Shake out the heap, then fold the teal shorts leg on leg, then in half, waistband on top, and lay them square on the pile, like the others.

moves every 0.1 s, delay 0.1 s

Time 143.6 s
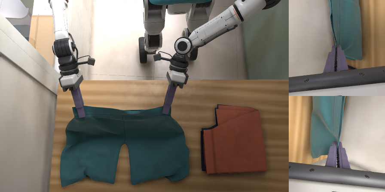C575 R441745297517557419502418443003e421714426 L522744300477555420498582557003e596670383

Re514526497
Re516527496
R500504504e512521500 L500504504e503506498
R499509509e504511508 L500509509e507512497
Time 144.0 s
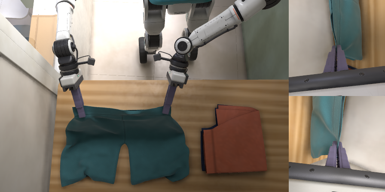C575 R441745297517556419502418443003e427725425 L522744300477555420498582557003e597671382

R499516515501501500500 L500516515501500500500e507516496
R499523522 L499523520e504513498
R499526526501500500500 L499527524501501500500
R499527527502500500500 L499528526501501500500
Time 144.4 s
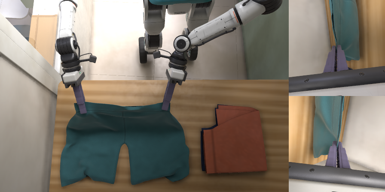C575 R441753305516557420502418442003e425727435 L521753308477556421498581558003e599677381

R499527526 L499527526502500500500
R499527527502500500500 L499527526502500500500
R499526528 L499526526
R499525528502501500500 L499525527501500500500
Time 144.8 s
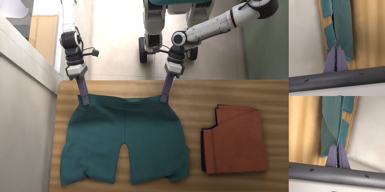C575 R441765317516559421502420440003e424728447 L521764319476558422498580560003e599684381

R498525528e503505525 L499525527502500500500e495513501
R498525528e504505526 L499525527502501500500e494513501
R499525529502500500500e504504525 L499525527e494515502
R499524529 L499524528502500500500
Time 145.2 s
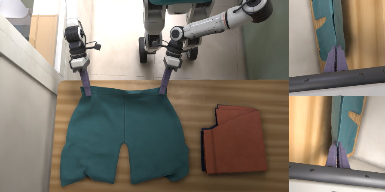C575 R440776329515560422501421439003e425730458 L520775331475559423499579561003e596690381

R499524529502501500500 L499523528
R498524530 L499523529501501500500
R499523530 L499523530501501499500
R499522531501500500500 L499523530
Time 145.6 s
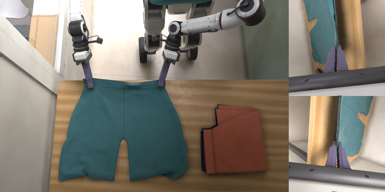C575 R439786342514562423501422437003e428730469 L520786343474560425499578563003e594698383

R498519527502500500500 L499520526502500500500e497520505
R499515521 L499515520
R500509512 L500508511
R500504505 L500504505
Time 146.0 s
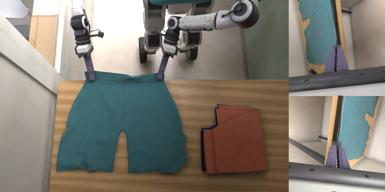C575 R439794353514563424501423436003e429728476 L520793353475562426499577564003e592705384

hold
hold
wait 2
R500500499 L500500499
R500500497 L500500497 B498500500
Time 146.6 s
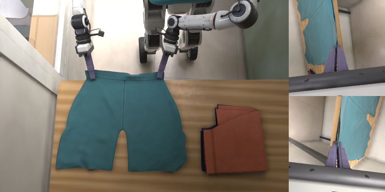C575 R439794353514563424500423436003e429728476 L520794354475562426499577564003e592705385

R500500495 L501500495 B495500500
R500500494 L501499493 B493500500
R500499492 L501499491 B491500500
R501500489 L501500489 B489500500
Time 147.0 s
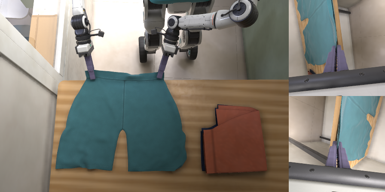C575 R439794353514563424501423436003e429729476 L520794354475562426499577564003e593705387

R501500487 L501500488 B487500500
R501500487 L501500487 B486500500
R501499486 L501500486 B485500500
R501500485 L501500484 B485500500
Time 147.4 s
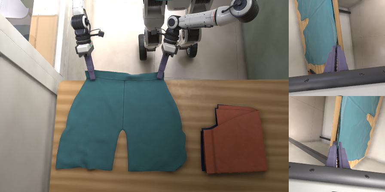C575 R439794353514563424501423436003e429732477 L520794354475562426499577564003e594704393

R500500485 L501500485 B485500500
R501500485 L502500485 B485500500
R501500486 L501500486 B485500500
R500499487 L501500486 B486500500
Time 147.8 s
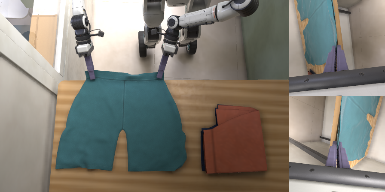C575 R439794353514563424500423436003e428734477 L520794354475562426499577564003e594704399

R500500489 L501500488 B488500500
R501500490 L501500490 B490500500
R501500492 L501500492 B492500500
R500500494 L501500494 B494500500
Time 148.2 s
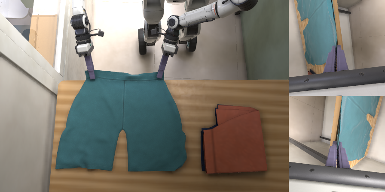C575 R439794353514563424501423436003e429735478 L520794354475562426499577564003e594704403

R500500496 L500500496 B496500500
L500500498
hold
hold
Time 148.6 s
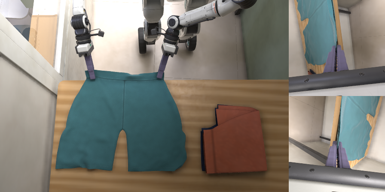C575 R439794353514563424501423436003e429735478 L520794354475562426499577564003e594704404

R500500500 L500499500
R500499500
Re499503501 Le501501499
Re497506501 Le502502498
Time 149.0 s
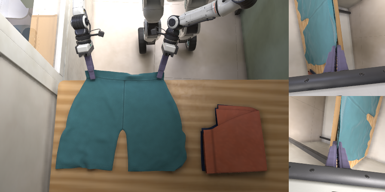C575 R439794353514563424500423436003e429736478 L519793354475562426499577564003e594704404

Re496508502 Le503502497
Re496508502 L500499500e503502497
Re496509502 Le503503497
R500499500e496510502 Le503504497
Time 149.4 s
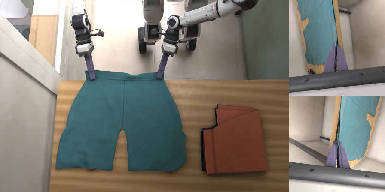C575 R439794353514563424500423436003e427739478 L519793354474562426499577564003e595705403

Re495512501 Le504504497
Re495513501 Le504504497
Re494513501 Le504505498
Re494513501 Le504505498
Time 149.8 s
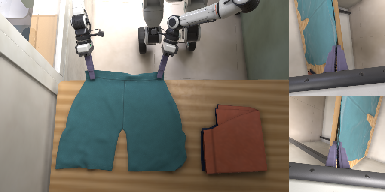C575 R439794353514563424501423436003e425746479 L520793354474562426499577564003e597707402

Re495513500 Le504505499
Re495512500 Le504505499
Re495512500 Le504505499
Re495513500 Le503505500
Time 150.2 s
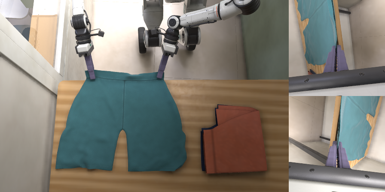C575 R439794353514563424501423436003e423751479 L520793354474562426499577564003e599710402

Re495513499 Le503505500
R500500500e495513499 Le504506500
Re496512499 Le504506500
R500500500e497510499 Le503505501
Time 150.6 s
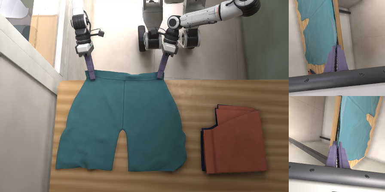C575 R439794353514563424500423436003e421757479 L520793354474562426499577564003e601712402

Re498508499 Le502503501
Re498507499 L500501500e501503501
R500501500
hold
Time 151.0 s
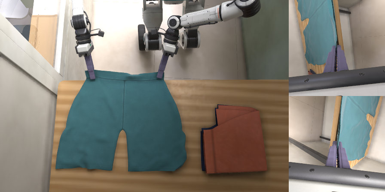C575 R439794353514563424500423436003e420760478 L520793354475562426499577564003e601713402

Re499501500 Le500501500
hold
hold
hold
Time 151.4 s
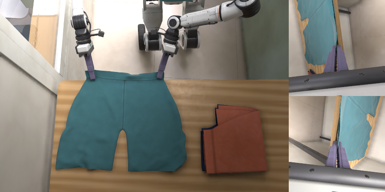C575 R439794353514563424500423436003e420760478 L519793354475562426499577564003e601713402

hold
hold
L500501500500500500510
hold
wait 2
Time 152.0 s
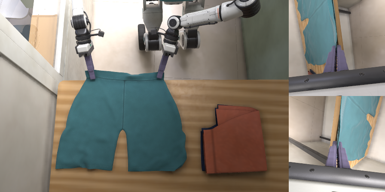C575 R439794353514563424500423436003e420760478 L520794354475562426499577564003e601714402

hold
hold
L500500500500500500513
hold
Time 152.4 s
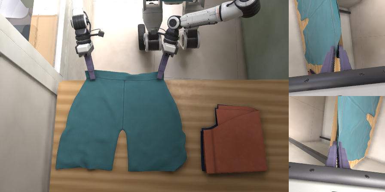C575 R439794353514563424500423436003e420760478 L520794354475562426499577564024e601714402

L500499501
L502496507
L505491513500500500507
L509487519
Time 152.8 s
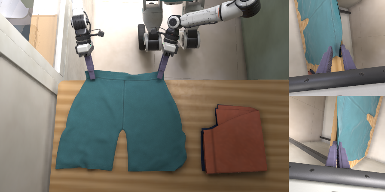C575 R439794353514563424500423436003e420760478 L520792356474562426500577564033e603712402

L513485522500500500506
L516486521499501501500
L520489518499502501507
L524491515499502501500e525489503
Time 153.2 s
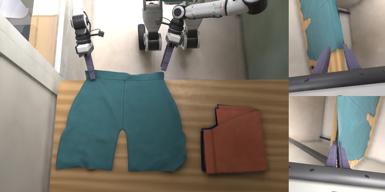C575 R439794353514563424500423436003e420760478 L525787364473561425499577564039e607708402

L527492513499502502506e530490504
L531493511499502502500e534492506
L533495510499502502504e537494508
L529497506499502502500e533497509
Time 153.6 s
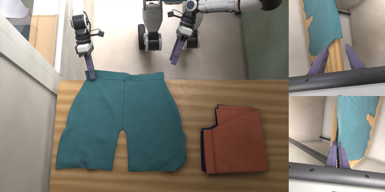C575 R439794353514563424500423436003e420760478 L539783370469559426499578562056e625704405

L522499503
L512500501500501500500
hold
hold
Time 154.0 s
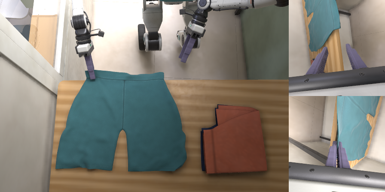C575 R439794353514563424500423436003e420760478 L547782372466558426500579562056e632703408

hold
Re504506500
Re510517499
Re515524497 L500500500
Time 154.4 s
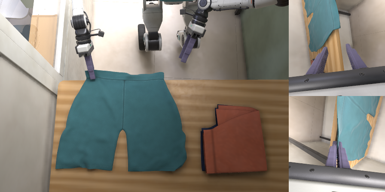C575 R439794353514563424501423436003e422764478 L547782372466558426500579562056e632703407

Re518526496
Re518525495
R500497500500498503500e510514495
R501492500500496505500
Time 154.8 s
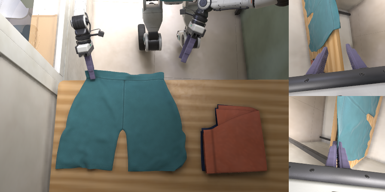C575 R439794353514563424501423436003e429773476 L547782372466558426500579562056e632703408

R502485499499493509500
R503481499499491512500
R505480499499490513500
R507480499499489513500
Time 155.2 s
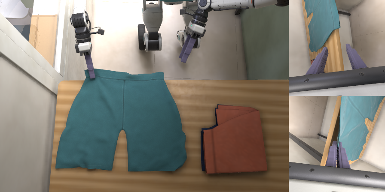C575 R440787352513564424519424438003e424767474 L547782372466558426500579562056e632703407

R508480499499489513500
R510480499499489513500
R511481499499489513500
R513482499499489514500
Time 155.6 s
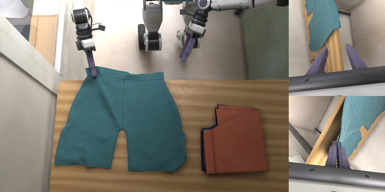C575 R444779352512566426544429445003e419759470 L547782372466558426500579562056e632703407

R515482499499489513500
R517482499499489513500
R518484500499489513500
R519486500499488513500
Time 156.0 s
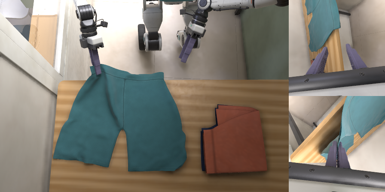C575 R451771351510567427566440454003e415749466 L547782372466558426500579562056e632703407

R520487500499488513500e493473489
R521487500499489512500e495470486
R522489500499489512500e498478484
R522491500499488513500e502496482
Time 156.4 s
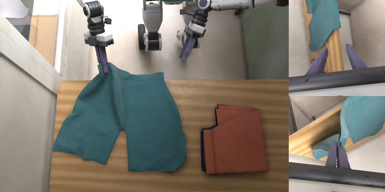C575 R459766351509568427583454467003e412737460 L547782372466558426500579562056e632703407

R523492500499488513500e507513478
R525493500500489512500e510519474
R525494500500489513500e512518472
R525496500499488513500e514516473
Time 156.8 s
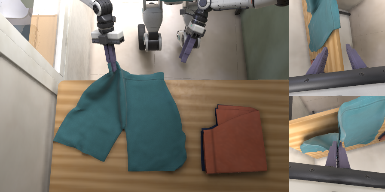C575 R468763351508569428593469481003e415742452 L547782372466558426500579562056e632703407

R526498501499488513500e514513474
R526499501500489512500
R525499501500489512500
R525501501500488513500
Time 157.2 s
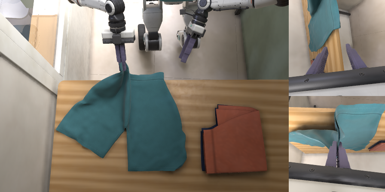C575 R481762352507571429600490500003e423748437 L547782372466558426500579562056e632703408

R525503501500488513500
R525505501500488512500
R524507501500488512500
R523508501500488512500
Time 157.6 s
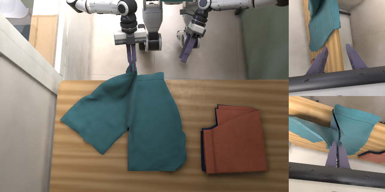C575 R492763352506572431598510518003e429750428 L547782372466558426500579562056e632703408

R522509501500488512500
R522510501500488512500
R521511502500488513500
R520513502500488513500e510494487
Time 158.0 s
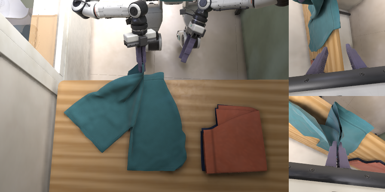C575 R501768352504573432590527535003e436751421 L547782372466558426500579562056e632703408

R518514501500488512500e506489489
R517514501501488511500e504488490
R516516502501487511500e505489491
R514517502501487512500e505489491
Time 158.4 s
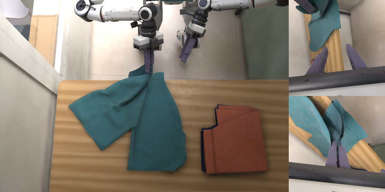C575 R509774353503574433575543550003e438746416 L547782372466558426500579562056e632703407

R512517502500487512500e505489492
R511518501500488512500e506488491
R510519501501488512500e506488491
R508519501501487512500e505489493
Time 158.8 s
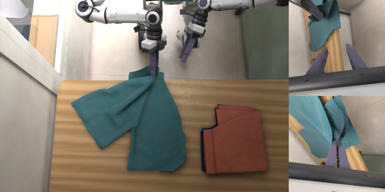C575 R514781353502574433558554561003e440743413 L547782372466558426500579562056e632703407

R506519501501487511500e503490495
R504519501501488511500e504488494
R502517501501490510500e503490495
R501512501501492507500e502492497
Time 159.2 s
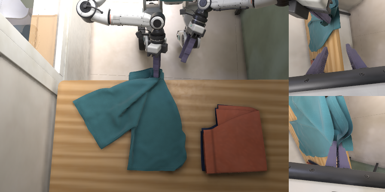C575 R517789353501576435535561571003e442738410 L547782372466558426500579562056e632703407

R500507501501495504500e502494498
hold
hold
hold
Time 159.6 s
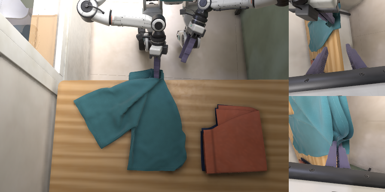C575 R517793354500576435525563574003e443735409 L547782372466558426500579562056e632703407

R500500499500500500510
R500499499500500500512e499494499
R500498498e500490498
Re501491498
hold
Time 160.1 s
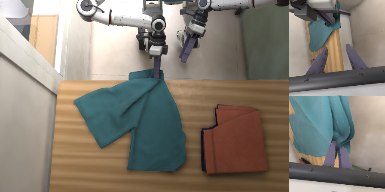C575 R517792353500576435525563574015e443732409 L547782372466558426500579562056e632703407

R500499500
R500496503
R499492506e498490500
R499488510e499482499
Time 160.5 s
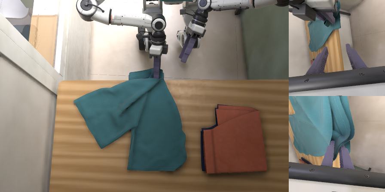C575 R517791354500576435525563574015e443730409 L547782372466558426500579562056e632703407

R500484514
R500482516
R499483515500501499503
R497488510500505494500
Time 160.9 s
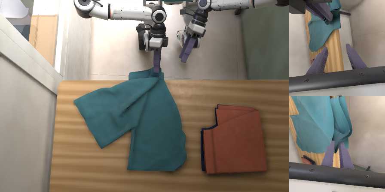C575 R516783361500576435526563573015e441725409 L547782372466558426500579562056e632703407

R494495505500510489507
R489499504500516482500
R487498504500520476505
R485498505500522474500
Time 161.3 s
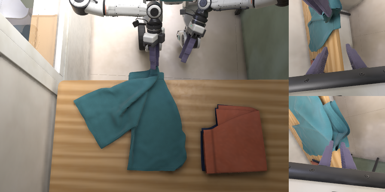C575 R512782363506575434556552564027e434728416 L547782372466558426500579562056e632703407

R485498504500523474504
R486498504500523474500
R486498503500523474504
R485498503500523474500
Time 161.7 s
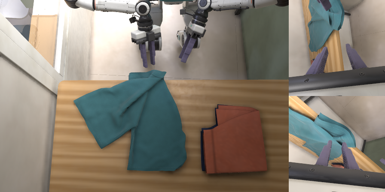C575 R506781365511572431590522538035e425732427 L547782372466558426500579562056e632703407

R485499502500522474505
R486499502500522474500
R486499501500523474504 L499500500
R487500501502521474500 L495501499499499500500
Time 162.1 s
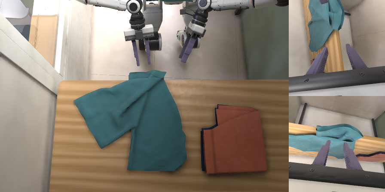C575 R500780366514566427599484505044e418733438 L547782372466558426500579562056e632703407

R487501501504519473505 L489501497499499500503
R486501500505519472500 L482502496499499499500
R487502500505519472505 L477502496499499499505
R487504500504519472500 L475503496499498499500e468504493
